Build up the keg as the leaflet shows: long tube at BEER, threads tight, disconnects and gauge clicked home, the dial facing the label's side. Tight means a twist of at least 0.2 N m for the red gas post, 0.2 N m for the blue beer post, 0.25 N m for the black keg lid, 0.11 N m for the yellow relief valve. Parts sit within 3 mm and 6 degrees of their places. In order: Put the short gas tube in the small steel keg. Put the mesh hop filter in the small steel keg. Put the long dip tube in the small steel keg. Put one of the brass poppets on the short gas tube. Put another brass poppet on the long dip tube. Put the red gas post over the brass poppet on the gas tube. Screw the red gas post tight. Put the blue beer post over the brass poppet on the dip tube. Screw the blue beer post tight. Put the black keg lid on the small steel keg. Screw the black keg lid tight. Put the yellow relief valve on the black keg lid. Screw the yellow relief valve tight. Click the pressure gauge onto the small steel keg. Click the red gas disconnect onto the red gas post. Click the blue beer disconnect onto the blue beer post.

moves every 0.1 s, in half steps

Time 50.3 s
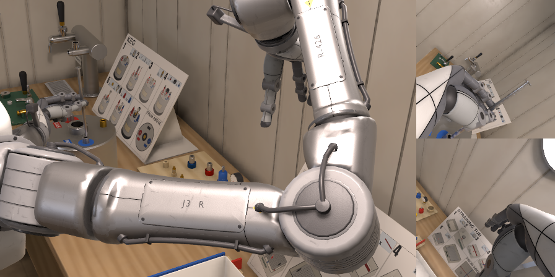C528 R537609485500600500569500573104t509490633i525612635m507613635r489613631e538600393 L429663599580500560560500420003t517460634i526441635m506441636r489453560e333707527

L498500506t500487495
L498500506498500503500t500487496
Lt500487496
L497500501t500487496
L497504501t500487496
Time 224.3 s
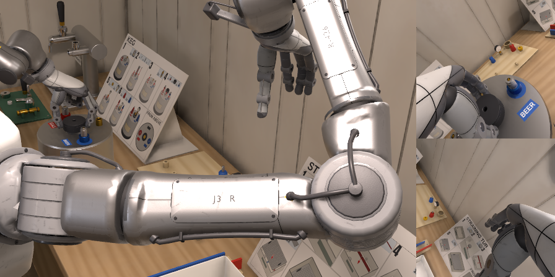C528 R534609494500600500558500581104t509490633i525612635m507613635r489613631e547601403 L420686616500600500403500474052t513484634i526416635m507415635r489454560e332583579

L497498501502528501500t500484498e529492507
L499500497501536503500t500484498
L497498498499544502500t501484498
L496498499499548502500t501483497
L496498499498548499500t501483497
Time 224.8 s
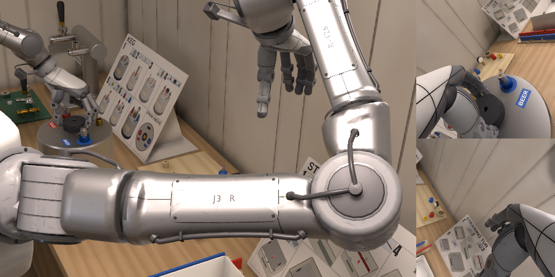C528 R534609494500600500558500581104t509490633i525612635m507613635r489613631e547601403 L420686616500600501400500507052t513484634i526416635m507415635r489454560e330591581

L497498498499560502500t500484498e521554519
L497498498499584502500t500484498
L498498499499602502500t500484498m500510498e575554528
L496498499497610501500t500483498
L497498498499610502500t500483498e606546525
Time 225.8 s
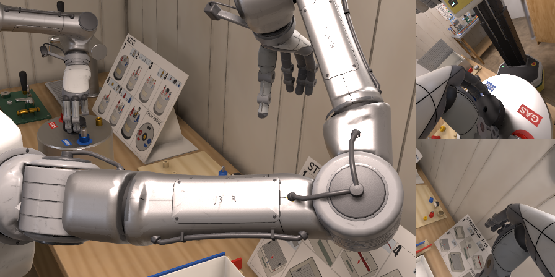C528 R535609494500600500558500581104t509490633i525612635m507613635r489613631e547601403 L420686616500600500485500599052t513485634i526416635m507416635r489454560e357609589

Lt500483498
Lt500483498
Lt500491499i499504499m500504499
L497498498500496500500t500500499i500500501m500501500
L497498498500486500500t500501500i500499500m500499500
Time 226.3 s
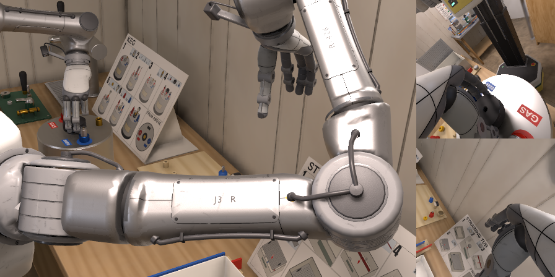C528 R534609494500600500558500581104t509490633i525612635m507613635r489613631e547601403 L420686616500600500485500599054t513485634i526416635m507415635r489454560e357609589

L497498498500470500500
L498498499501444498500t500500501i500499499m500499500
L498498499501414498500t500501500i500499500m500499500e429478491
L498498499501394498500t499504500i500495500m499494500r500500501
L497496498501388498500i500494500m500493499r500502505e411460479
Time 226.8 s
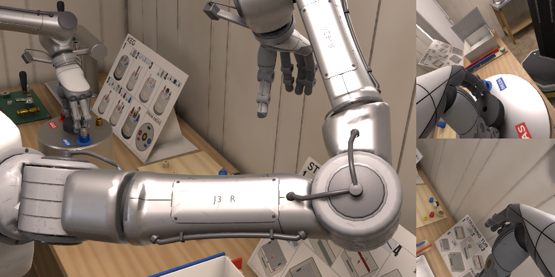C528 R534609494500600500558500581104t509490633i525612635m507613635r489613631e547601403 L420686616499600500440499580058t512487634i526414635m507413636r489454560e342605587

L497498498501392498500i499495500m500495500r500503507
L499498497501398498500t500501500m500499500r500503507e447442474
L499498497502410497500r500501506
L501496496502434497500t500499500r500500504e497438483
L501496496502458497500
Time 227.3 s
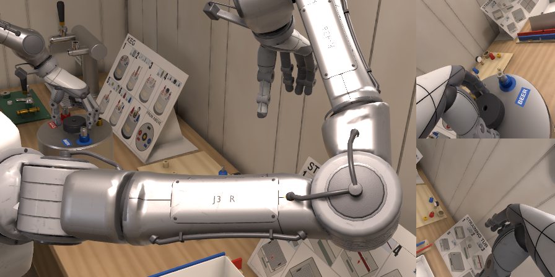C528 R534609494500600500558500581104t509490633i525612635m507613635r489613631e547601403 L420686616499600500400499499066t512491634i525408636m507408635r489457570e330590581

L501498498501470498500
L499498502503472499500r500500501e525460495
L498498499503472499500
L498498492501474498500
L499500490498474499500
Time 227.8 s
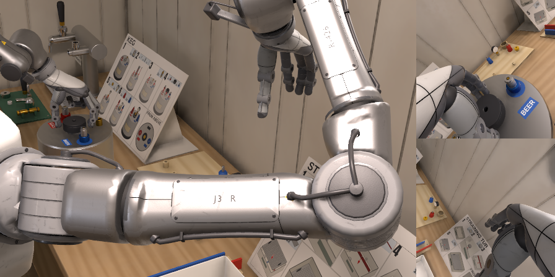C528 R535609494500600500558500581104t509490633i525612635m507613635r489613631e547601403 L420686616499600500404499474066t512490634i525408636m507408635r489457571e333582579

L495502497498462499500
L496500502501438498500
L498498503503414499500e474564507
L501496503504400498500
L503496499502392497500e539526521
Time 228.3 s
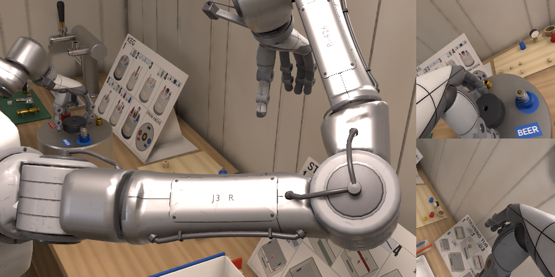C528 R534608494500600500558500581104t509490633i525612635m507613635r489613631e547601403 L420686616499600499436499423066t512490634i525408636m507408635r489457571e324597581

L501498498501388498500
L501498498502388501500
L500500500501388503500e601510529
L498500499499392504500
L498498496499428504500
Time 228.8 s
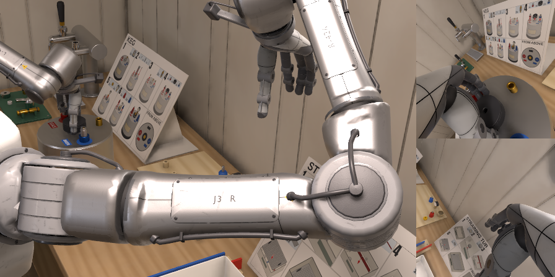C528 R534609494500600500558500581104t509490633i525612635m507613635r489613631e547601403 L421686617502600500529499404065t512490634i525408636m508410635r489457571e344601587

hold
L494498498501494503500m499498500
Lm499498500
Lm499497500
Lt500499500i500501500m499500500
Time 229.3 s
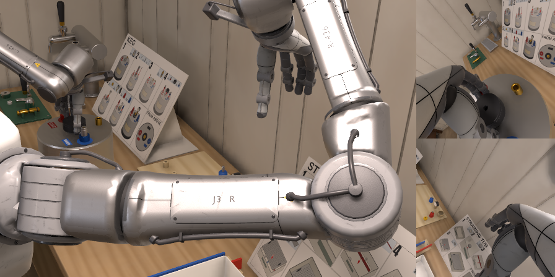C528 R534609494500600500558500581104t509490633i525612635m507613635r489613631e547601403 L420686616500600500542500409065t512490634i525408636m507410635r489457571e348602588

L498500503t501496500i500505500m500504500
L495500504500502500500t501493500i500508500m500505500
Lt501496500i500505500m501505500
L497500501498504499500t500501500i500505500m500505500
L497500501498506499500t500498500i500501500m500501500
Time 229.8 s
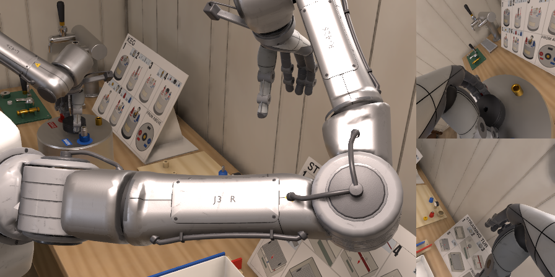C528 R534609494500600500558500581104t509490633i525612635m507613635r489613631e547601403 L420686617499600500541501409056t513486634i525414636m507415635r489457571e348602587

L498498499500510500500t501491499i500504499m500503499r500500498
L498500499500528500500t501484498i500505499m500504499r500500497
L498500499500548500500t501483498i499507499m500506498r500500497e461496493
L498498499499574497500t501482498i499508500m500508499r500500497
L498498499499596497500t501483498r500500497e418490479
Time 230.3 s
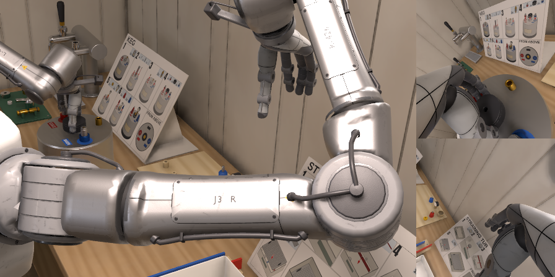C528 R535609494500600500558500581104t509490633i525612635m507613635r489613631e547601403 L420686617499600500508500400053t513485634i525416635m506416635r489457568e339601586

L497498498499608497500t501483498i500508499r500500497
L497500498498610499500t501483498r500499497
L497500498498610499500t501483498r500499497e446478476
L498500496498608499500t501483498m500508498r500499497
L498500496499582497500t501484498r500499497
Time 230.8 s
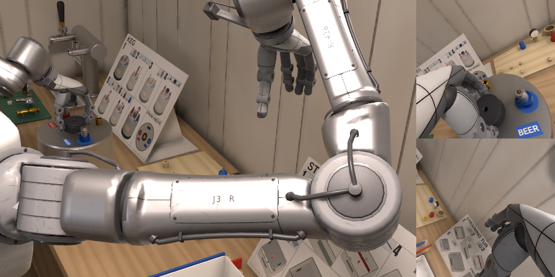C528 R534609494500600500558500581104t509490633i525612635m507613635r489613631e547601403 L420686617498600500422499438052t513484634i526416635m506416635r489456563e324596580

L497498498499550497500t501484498
L497498498498532499500t501484498r500499498
L498500496498528499500t501484498r500498499e537458503
L498500496498528499500t501484498
L498500496500528500500t500484498e567438501
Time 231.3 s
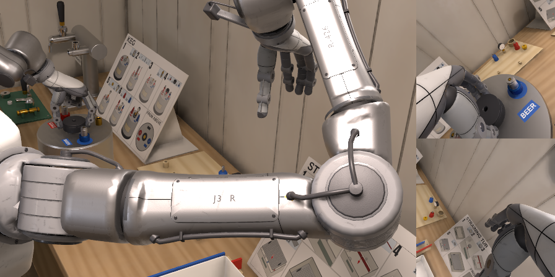C528 R534609494500600500558500581104t509490633i525612635m507613635r489613631e547601403 L420686617500600500405500469052t513484634i526416635m506416635r489453560e329586579

L496498502502526501500t500484498
L497500501501530503500t500484498i499509499e519504508
L498500496501540503500t500485498
L497500498499546502500t500484498
L494498498497548501500t501483497
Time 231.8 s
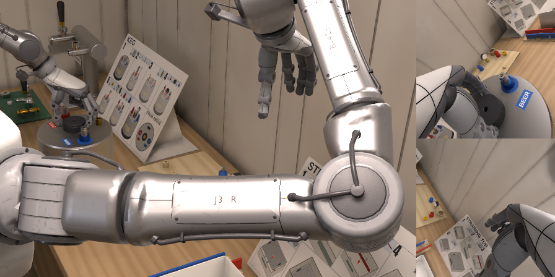C528 R535609494500600500558500581104t509490633i525612635m507613635r489613631e547601403 L420686617500600501400500496052t513484634i526416635m506416635r489453560e331589581

L497498498500548500500t500484498
L497500498500566500500t500485498e525554519
L497500498499590502500t500485498
L497500498499606502500t500485498e581558530
L496500499499610502500t500485498
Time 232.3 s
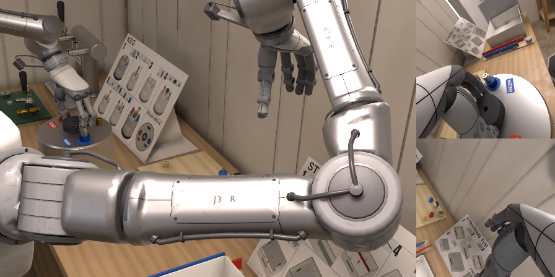C528 R534609494500600500558500581104t509490633i525612635m507613635r489613631e547601403 L420686617500600500416500555052t513484634i525416635m506416635r489453560e338603586

L496500499499610502500t500485498e609538520
L496500499501608503500t500485498
L496498499501578503500t500485498
L496498499501536503500t500485498
Lt500484498
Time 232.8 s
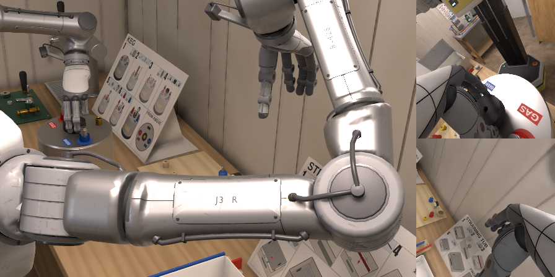C528 R535609494500600500558500581104t509490633i525612635m507613635r489613631e547601403 L420686617501600499486501599052t513484634i526416635m506416635r489453560e357610589

Lt500484498
Lt500485498i499508499m501507498
L496498499501498503500t500493500i500503500m500503500
L496498499501496503500t500501500i500499500m499500500
L496498499502482501500m500499500
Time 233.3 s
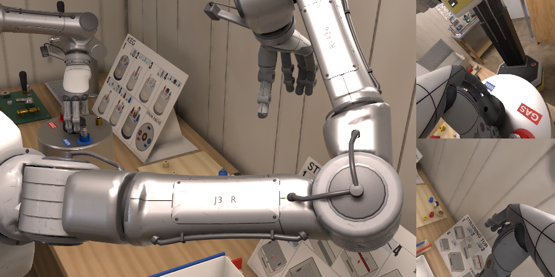C528 R535609494500600500558500581104t509490633i525612635m507613635r489613631e547601403 L420686616500600499485500599054t513485634i526415636m506415635r489453560e357610589

L496500499502464501500i500499500e478490497
L496500499500436500500t500501500i500499500m500499500
L498498499501408498500i500498500m500499500
L498498499501392498500t499505500i500494500m499494500r500501502e409468482
L498498499501388498500t499504500m500494500r500502505
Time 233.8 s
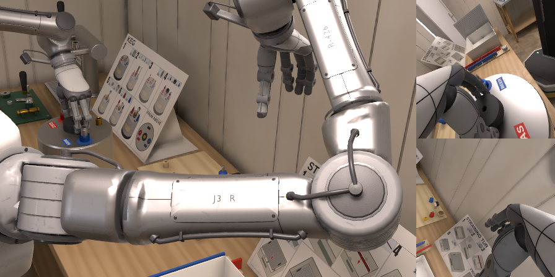C528 R534609494500600500558500581104t509490633i525612635m507613635r489613631e547601403 L419687617499600500430499571060t512488634i526412636m506411636r489453561e342605587

L499496497501392498500r500501506e426452474
L499496497502398497500t500500499m500499500r500501506e449442475
L501496498502414497500t500499500m500501500r500501505
L501496496502440497500r500502504e500444486
L501496496502462497500r500501503
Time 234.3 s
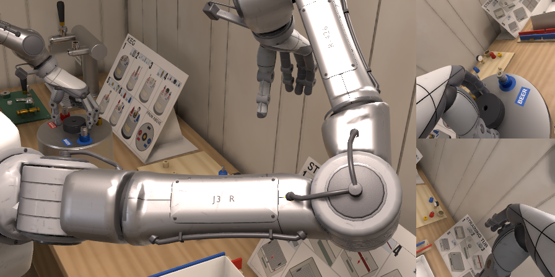C528 R534609494500600500558500581104t509490633i525612635m507613635r489613631e547601403 L420687617498600499400498498066t512490634i526408636m506408636r489456569e331590581

L501498498502470497500
L498498503503470499500r500500501e529456496
L498498499501472498500
L501498491498474499500
L499500490498474499500
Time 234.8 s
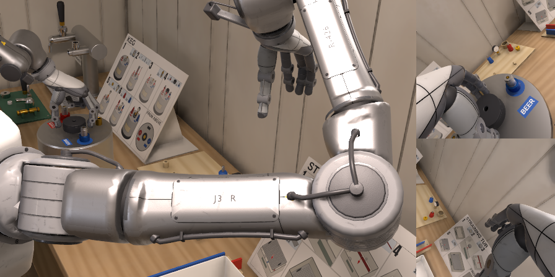C528 R535609494500600500558500581104t509490633i525612635m507613635r489613631e547601403 L420686616499600499404499473065t512489634i526408636m506408636r489456571e333582580

L497502498500458500500
L497500501503432499500
L498498503504412498500e477562506
L499496502502398497500
L503496499501392498500
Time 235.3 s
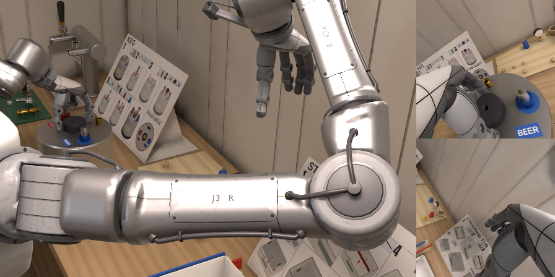C528 R534609494500600500558500581104t509490633i525612635m507613635r489613631e547601403 L420687617500600499439499421065t512489634i526408636m506408636r489456571e324598581

L501498498502388501500e572516529
L501500498502388501500
L500500500501388503500e606508528
L499498497501398503500
L499496494501438506500
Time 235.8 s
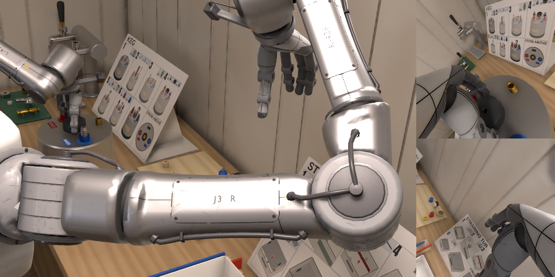C528 R535609494500600500558500581104t509490633i525612635m507613635r489613631e547601403 L421686617502600500532499405065t512489634i526408636m508409635r489456571e344601587

L493500496
hold
L494500501500500500500m499498500
hold
L497500501t500499500i500502500m499501500
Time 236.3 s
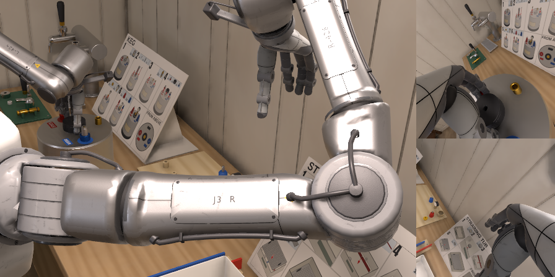C528 R534609494500600500558500581104t509490633i525612635m507613635r489613631e547601403 L420686617500600501542501409064t512490634i526408636m507411635r489456571e348602588

L496500502t501495500i500505500m500505500
L495500504498502499500t501492500i500509500
Lt501496500i500505500m500505500
L497500501498504499500t500501500i500505500m500499500
L497500501500506500500t500496500i500501500m500502500
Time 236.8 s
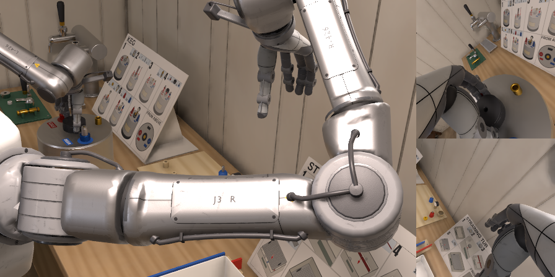C528 R534609494500600500558500581104t509490633i525612635m507613635r489613631e547601403 L420686617500600500541500409055t512486634i526415636m507415636r489456571e347602587

L497500501500512500500t501489499i500504500m500505499r500500497
L498500499498532499500t501483498i499506499m500507498
L498500499498554499500t501483498m500507498r500500497e455494492
L498500499498580499500t501482498i499508499m500509498r500500497
L498500499498598499500t501482497r500500497
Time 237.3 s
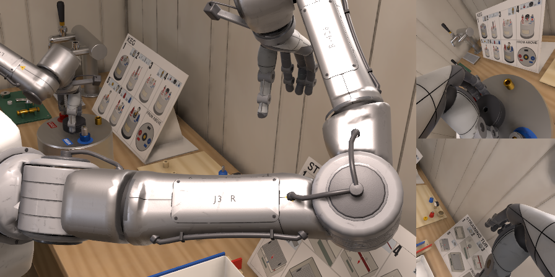C528 R534609494500600500558500581104t509490633i525612635m507613635r489613631e547601403 L420687617499600500504500400053t513485634i525416635m506417635r489456568e338601586

L497500498499608497500t501482497r500500497e417490473
L497500498499610497500t501482497r500499497
L497500498499610497500t501483498r500499497
L497500498498604499500t501483498r500499497e483466486
L497498498499574497500t501483498r500499497
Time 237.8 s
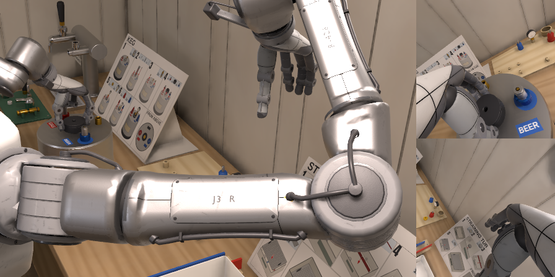C528 R534609494500600500558500581104t509490633i525612635m507613635r489613631e547601403 L420687617499600500420499440052t513485634i525416635m506416635r489455563e324596580

L497498498499542497500t500483498
L497498498498528499500t500483498r500499499
L497500498500526500500t500483498r500499499
L498500496500526500500t500484498e544454503
L497500498499524502500t500484498e558444503
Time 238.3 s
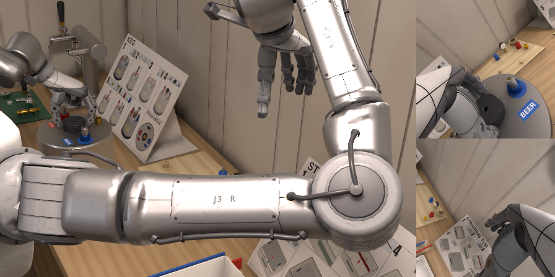C528 R534609494500600500558500581104t509490633i525612635m507613635r489613631e547601403 L420687617500600500406500467052t513484634i526416636m506416635r489454560e328588580

L497500501499524502500t500484498
L497500501502522501500t500484498i499509499
L498500499502528501500t500484498
L496500499499540502500t500484498
L494500498499548502500t500483498
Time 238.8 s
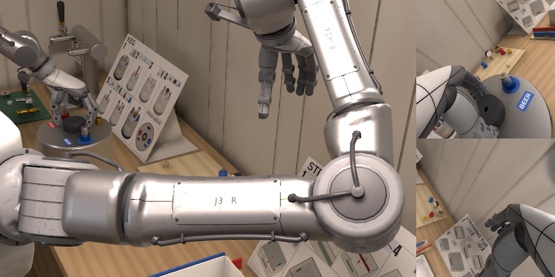C528 R535609493500600500558500581104t509490633i525612635m507613635r489613631e547601403 L420687617500600500400500492052t513485634i526416636m506416635r489454560e331588581

L496498499499550502500t500483498
L497498498499554502500t500484498
L497500498499574502500t500484498e534554521
L496500499500596500500t500484498
L496500499498608499500t499484498e586554529
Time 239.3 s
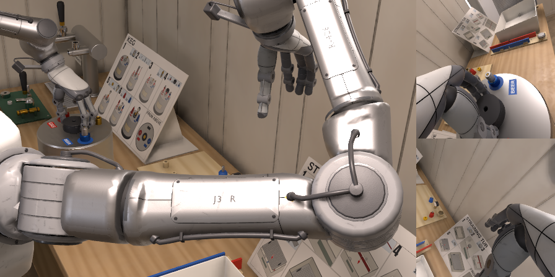C528 R534609494500600500558500581104t509490633i525612635m507613635r489613631e547601403 L420687617500600501414500551052t513484634i525416636m506416635r489454560e335602585

L496500499499610502500t499484498
L496500499499610504500t499484498
L496500499499604504500t499484498e609530510
L496498499501566503500t499484498m501510498
L494498498501528503500t499484498
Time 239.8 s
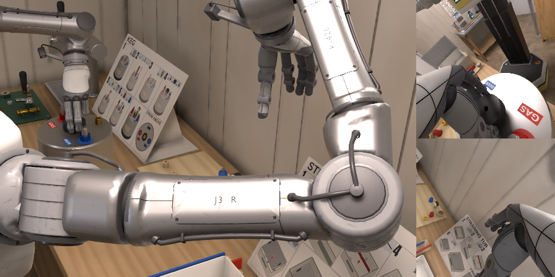C528 R535609494500600500558500581104t509490633i525612635m507613635r489613631e547601403 L420687617501600500483500598052t513484634i524415636m505417635r489454560e356610589

Lt499484497m501508498
Lt499484497
L497498498500500500500t498484497
Lt498484497
Lt498484497
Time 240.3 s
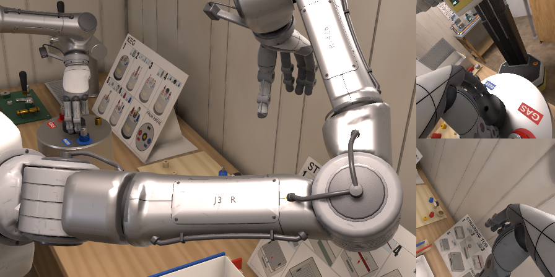C528 R534609494500600500558500581104t509490633i525612635m507613635r489613631e547601403 L420687617501600499484501599052t513484634i525415636m506417635r489454560e357610589

Lt498484498
Lt498486499i500508499m501507499
Lt499494500i500503500m501503500
Lt500500499i500499500m500499500
Lt500501500
Li500499500
Lt500501500m500499500
Lt500502500i500498500m500498500
Lt499505500i500494500m500492500r500501502
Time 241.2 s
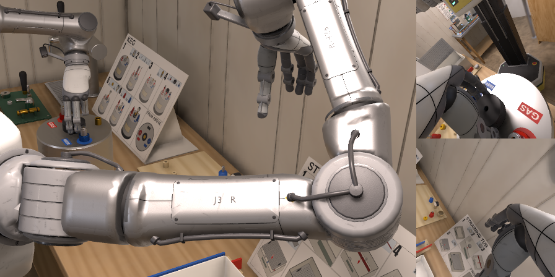C528 R534609494500600500558500581104t509490633i525612635m507613635r489613631e547601403 L420687617501600500484501599057t512487634i525413636m506414636r489454560e357610589

Lt499504500m501493500r500501506
Lt500502500i501497500m501495500r500501506
Lm501499500r500501506
Lr500501505
Lr500501505
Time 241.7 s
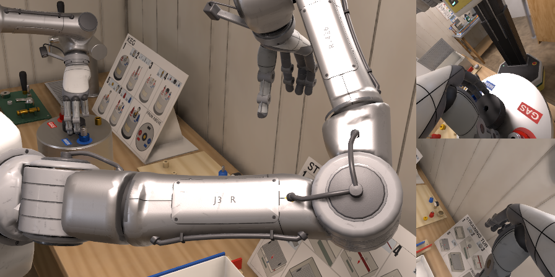C528 R534609494500600500558500581104t509490633i525612635m507613635r489613631e547601403 L420687617501600500485500599066t512490634i526408636m507408636r489456569e357610589

Lr500501503
hold
hold
L496494499
L493490500502502501500
L496482499
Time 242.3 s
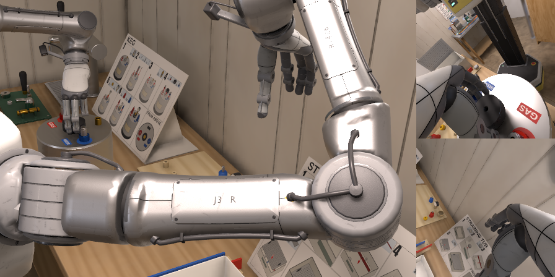C528 R534609494500600500558500581104t509490633i525612635m507613635r489613631e547601403 L419686617500600500485500599066t512490634i526408636m507408636r489457571e357610589

L498472499
L511460495499494502500
L527450489499486502500
L555458479500478500500e526476498
L581472470501472498500
